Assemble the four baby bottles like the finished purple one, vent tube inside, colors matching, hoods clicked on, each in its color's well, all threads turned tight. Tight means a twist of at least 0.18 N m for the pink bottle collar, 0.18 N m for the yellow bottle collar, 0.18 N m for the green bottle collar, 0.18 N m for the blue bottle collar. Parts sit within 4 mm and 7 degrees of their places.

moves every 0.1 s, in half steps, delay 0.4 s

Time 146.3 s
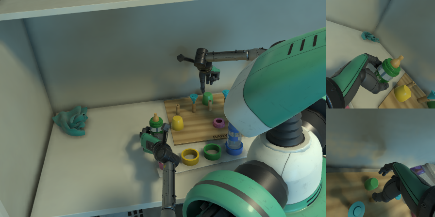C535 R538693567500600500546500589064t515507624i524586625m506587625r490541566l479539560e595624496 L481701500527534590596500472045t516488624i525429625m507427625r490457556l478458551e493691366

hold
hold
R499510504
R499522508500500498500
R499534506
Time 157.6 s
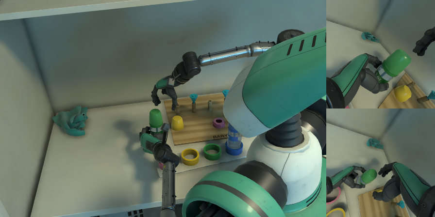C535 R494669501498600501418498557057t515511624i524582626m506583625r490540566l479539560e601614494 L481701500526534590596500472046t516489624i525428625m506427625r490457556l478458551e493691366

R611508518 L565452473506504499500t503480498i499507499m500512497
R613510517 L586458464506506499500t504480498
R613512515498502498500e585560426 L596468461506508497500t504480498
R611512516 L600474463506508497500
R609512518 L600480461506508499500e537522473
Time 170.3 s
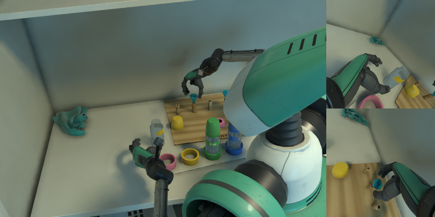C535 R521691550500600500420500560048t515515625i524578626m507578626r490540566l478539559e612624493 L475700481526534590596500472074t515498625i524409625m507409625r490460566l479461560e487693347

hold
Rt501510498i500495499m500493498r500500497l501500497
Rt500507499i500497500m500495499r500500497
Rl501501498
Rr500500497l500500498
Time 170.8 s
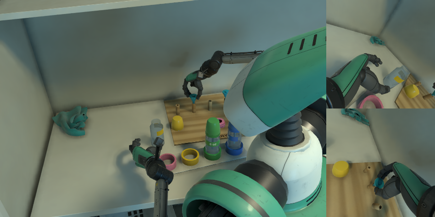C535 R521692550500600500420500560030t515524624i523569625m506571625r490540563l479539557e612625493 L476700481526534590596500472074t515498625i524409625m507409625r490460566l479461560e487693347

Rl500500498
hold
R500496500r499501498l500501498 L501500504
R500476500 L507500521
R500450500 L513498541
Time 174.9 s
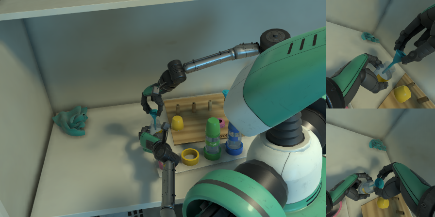C535 R479675499500600501418499557030t515524624i524568625m506570625r490543556l478542551e584612493 L481700500526534590596500472045t516485624i524426625m506424625r490458556l478459551e493691366

Rt500498500i500502500m500502500
Rt500498500i500503500m500503500
Rt500495500i500506500m500505500r500499501l500499501
Rt500494500i500507500m500505500r500500503l500500503
R502492500r500498506l500499504
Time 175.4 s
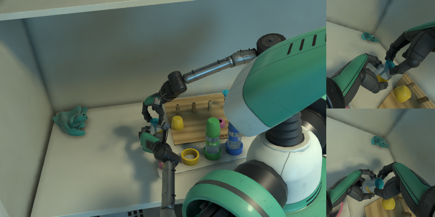C535 R479686499500600501418499557033t514522625i524569625m506572626r490543556l478542551e583616494 L481700500526534590596500472045t516485624i524426625m506424625r490457556l478458551e493691366

R504476499r500499503l501498506 L500506500
R514462500500504502500t501507500i500495500m500494500r500498507l501498506 L500510500
R538462499498514502500t501507500i500495500e538482499 L500512500
R565468501498522500500i500495500m500494500 L500514500
R586470507498530500500t500505500i500495500m500495500 L500514500498500498500
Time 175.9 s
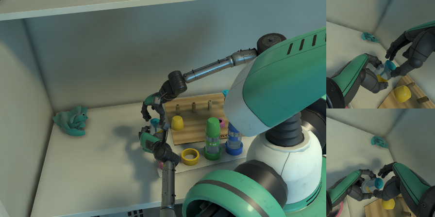C535 R480685499500600501418499557046t514516625i524577625m506578626r490542560l478541554e583616494 L481700500526534590596500472045t516485624i524426625m506424625r490457556l478458551e493691366

R600476511496534501500t500503499i500498500m500498499
R603478515496536503500t500501500i500499500m500498500
R603482517498536502500t500502500i500499500m500498500
R601484519498538500500t500506499i500497499m500496499r500500499l500500499
R600486523496538501500t500501500i500499500m500499500r499500500l500499500
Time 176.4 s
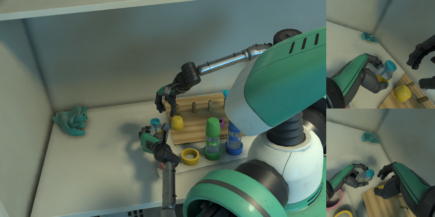C535 R495675499498600500429499571031t515524625i524570625m506570626r490540566l479539560e595613494 L481701500527533590596501472045t517485624i525426625m506424625r490457556l478458551e493690366

R598486527496538501500i500499500m500501500r500500501 Lt502456485i496525493m499523492
R597490532498538500500r500500501
R593492534498538500500
R592492538498538502500
R590494542498536502500e555540460
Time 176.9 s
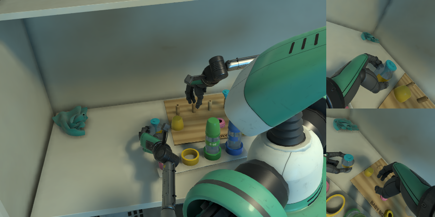C535 R522670504495600499457499590025t515528624i524568625m506567625r490540566l478539559e619619491 L481701500527533590596501472045t517485624i525426625m506424625r490457556l478458551e493690366

R589496545498536502500e547542461
R585498547500538500500e540540466
R583500551500538500500
R582502556500538502500
R581504560500538502500
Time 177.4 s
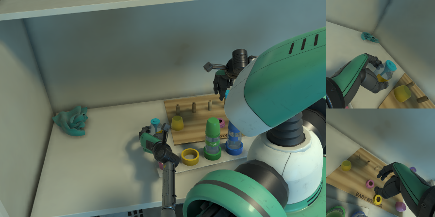C535 R547668513492600500490499599027t515526624i524568625m506568625r490540566l478539560e637629481 L481701500527533591596501471045t517485624i524426625m507424625r490457556l478458551e493691366

R577508562500538502500
R575510565500536502500e510518485 Lt501456485m499523492
R573512567500536502500
R570516571502538502500
R569522576502538502500
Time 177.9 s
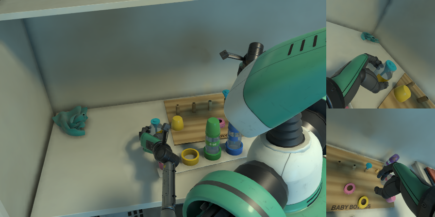C535 R569668528490599503525500597027t515526624i524568625m506568625r490540566l478539560e646637473 L481701500527533590596501471045t516485624i524426625m507424625r490457556l478458551e493691366

R565526578502536502500
R561534579502536502500
R557544579502534502500
R550556576504530501500
R541568565504526499500
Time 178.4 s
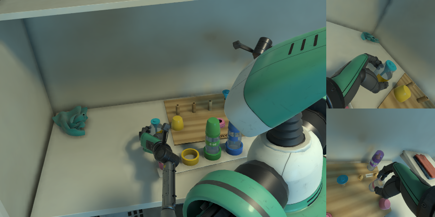C535 R588672547489599507556501583027t515526624i524568625m506568625r490540566l478539560e648639471 L481701500527533590596501471045t516485624i524426625m507424625r490457556l478458551e493691366

R526578547502518500500
R514578530502512500500
R504566514
R499544504
R498520500
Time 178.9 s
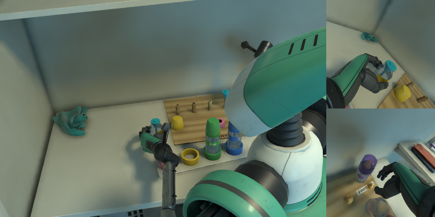C535 R602687565490599511577500564027t515526624i524568625m506568625r490540566l478539560e643634476 L482701500527533590596501472045t516485624i524426625m507424625r490457556l478458551e493691366

hold
hold
hold
hold
Lt500456485
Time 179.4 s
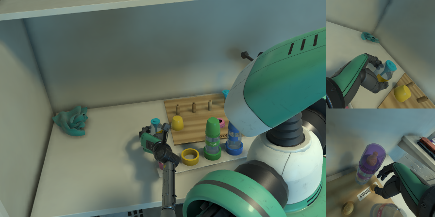C535 R604699568491599513579500561027t515526624i524568625m506568625r490540566l478539560e639632480 L482701500527533590596501471045t516485624i524426625m507424625r490457556l478458551e493691366

hold
R498502502
R497502504
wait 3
R497510496
R497520492
R497526494
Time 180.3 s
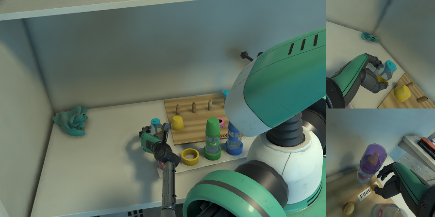C535 R603699568491599513579500561027t515526624i524568625m506568625r490540566l478539560e639632480 L482701500527533590596501471045t516485624i524426625m507424625r490457556l478458551e493691366

R500528500t500503500i500498500m500497500
R498524502t500505500i500496500m500495500
R498520500t500505500i500496500m500495500
R498512500t500505500i500495500m500495500
Rt500504500i500495500m500495500
Rt500504500i500495500m500495500
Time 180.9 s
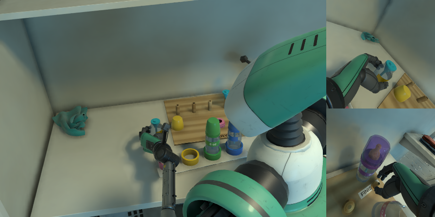C535 R603704567491599513579500561026t515526624i524567625m506568625r490540566l478539560e638632480 L482701500527533590596501471045t516485624i524426625m507424625r490457556l478458551e493691366

Rt500504500i500495500m500495500
Rt500504500i500495500m500495500
Rt500505500i500495500m500495500
Rt499500500i500495500m500500499
Ri500495500
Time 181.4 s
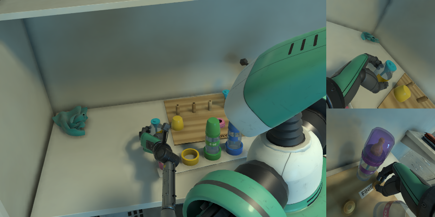C535 R603707567491599513579500561011t515534624i524560625m506559625r490540566l478539560e637632481 L482701500527533590596501471045t516485624i524426625m507424625r490457556l478458551e493691366

Rt500506498i499499499m500496498r500500499
Rt501510497i499499498m500494498r500500497l501501498
R500488502t500506498i500501499m500495499
R500468502r500500497l501500497
R498440500m500495498r500500497l500500498
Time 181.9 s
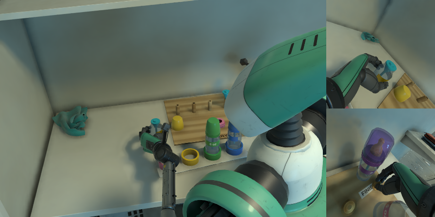C535 R603706567491599513579500561005t515535625i524553626m506557625r490540566l478539560e638632481 L482701500527533590596501471045t516485624i524426625m507424625r490457556l478458551e493691366

R498414500l500500498
R491400493500496500500t499504499r500501498l500501498
R480400483500490500500t499505499m499494498
R464410469500482498500t500506499m499494497r500501498
R448422455500474498500t500507498i499499500l500501499
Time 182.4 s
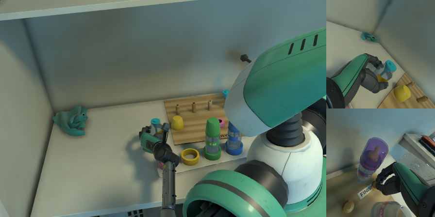C535 R603699567491599513579500561003t516537624i524553624m507557626r490540563l479539557e639632479 L482701500527533590596501471045t516485624i524426625m507424625r490457556l478458551e493691366

R436436446500468498500t500508498m500493497r500501498l500501498
R428448441500464498500t499508497i499498499r500501498
R423460438500464498500r500501498l500501498
R421468438500462498500r499501498
R419474440500462498500i500499500r499501498l500500498
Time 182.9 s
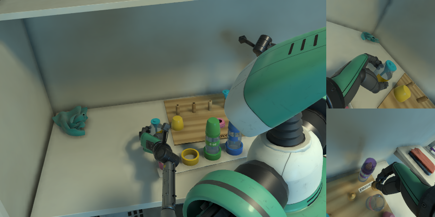C535 R596675560490599512571499571002t516537625i523553625m506556626r490541560l479540554e644633475 L482701500527533590596501471045t516485624i524426625m507424625r490457556l478458551e493691366

R418478442500462498500
R418482444500462498500
R418486446500462498500t498506498m499493496
R417490449500462500500t498507498m499492496
R415492451500462500500t498505499i500501500m499493497r500500501l501500501
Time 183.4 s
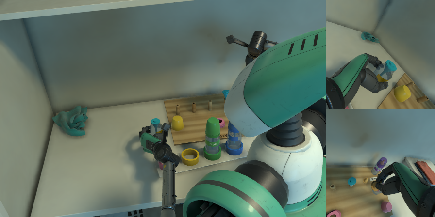C535 R577663543488599509543497590002t516537624i523552624m507556626r490543557l478542552e645633475 L482701500527533590596501471045t516485624i524426625m507424625r490457556l478458551e493691366

R415492453500462500500
R413494455502462500500m499494497r500499501l501500502
R413498455502462500500t499506498i500499500
R412500457502462500500t499505498i500499500r500499501
R410502460502462500500m500495498r500500501l500499501
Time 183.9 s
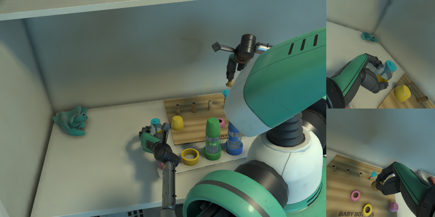C535 R555660529487599506509496599002t516537624i523552624m507556626r490543556l478541551e640630479 L482701500527533590596501472045t516485624i524426625m507424625r490457556l478458551e493691366

R410504461500464500500r500500501e451472525 Le500502500
R410506463500464500500t499506498m500494497
R409504466502462502500t499507498
R407510466502462500500t499508498i500499499r500501499l500501499
R405512468502462502500m500493497r500501498
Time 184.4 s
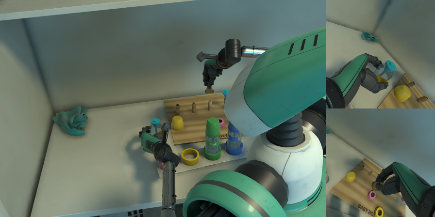C535 R531659516487599503474494596002t516537624i523552625m506556626r490542558l478541553e630625486 L482701500527533590596501472045t516485624i524426625m507424625r490457556l478458551e493691366

R405516470502462502500l500501498
R404520472502462502500t498508498m500492496r500500498e431486513
R406524476502464502500e427486510
R408532478502466502500
R425536484502472502500
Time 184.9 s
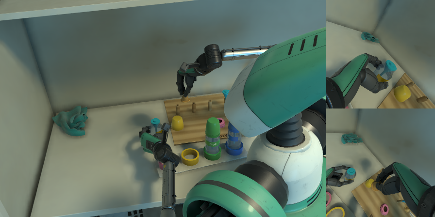C535 R507661506487599500443493582002t516537624i523552624m506556626r490543558l478541553e614619492 L482701500527533590596501472045t516485624i524426625m507424625r490457556l478458551e493691366

R451534492500482502500
R476526499500490502500 Lt499456485i498524493
R492514501
Rt498505498i500501501m499494497
Rr500500501l501500501
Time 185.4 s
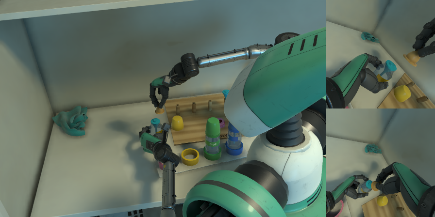C535 R483668499487599497420491560002t516537625i523552624m507556626r490542556l478541551e595617495 L482701500527533590596501471045t516485624i524426625m507424625r490457556l478458551e493691366

hold
Rt499504499m500495498r500500502l501499502
Rr500499502
Rr500499502l500499502
hold
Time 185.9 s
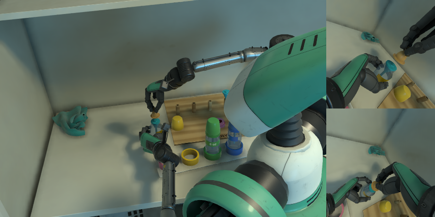C535 R480671498486599497418490556003t515537625i523553625m506556626r490542556l478542551e592618495 L481701500527533590596500472045t516485624i525426625m507424625r490457556l478458551e493691366

R498504502500500502500
R499510504501500506500
R499520504501500506500
R499526504
R498528502t500502499m500498499
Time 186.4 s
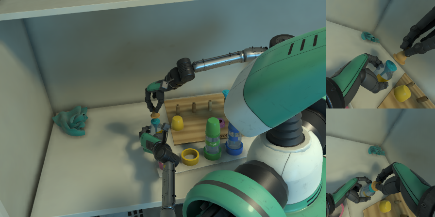C535 R480671498486599497418490556003t515536625i523553625m507556626r490541559l478540554e592618495 L481701500527533590596500472045t516485624i525426625m507424625r490457556l478458551e493691366

R498524502t500500499m500499500
R498518500t500499500i500501500m500501500
Rt500498500i500502500m500502500
Rt500498500i500503500m500503499
Rt500497500i500504500m500503500
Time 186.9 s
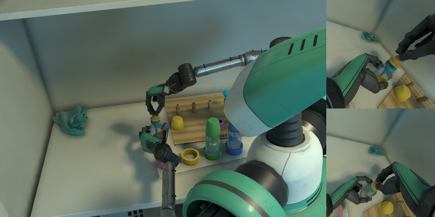C535 R480676499483599497418487556004t515536625i523553625m507556626r490541559l478540554e593621495 L481701500527533590596500472045t516485624i525426625m507424625r490457556l478458551e493691366

Rt500494500i500509500m500507500r500500502l500500502
R500498502t500499500i500504501m500502500r500499504l501499503
R500482502t500496500i500508501m499506500r500499505
R504466503t500492500i500510501m499509500r500499503l501499503
R525466505500500498500t500486500i500515500m500514500r500500502l500500502e530484498 L498514498t500456485i496524493
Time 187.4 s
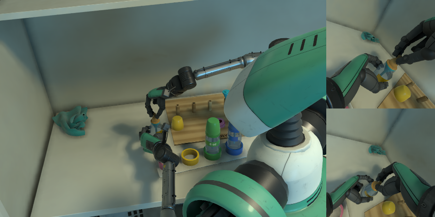C535 R480678499483599497418487556009t515533625i523556625m507559626r490541559l478540554e593621496 L481701500527533590596500472045t516485624i525426625m507424625r490457556l478458551e493691366

R552476509499500496500t500483500i500517500m500517500r500500502l500500502e548488496
R578496514501498496500t500482499i500518499m500517499
R597512517501498496500
R605528518501498492500t500493500
R605530518499498492500m500502500
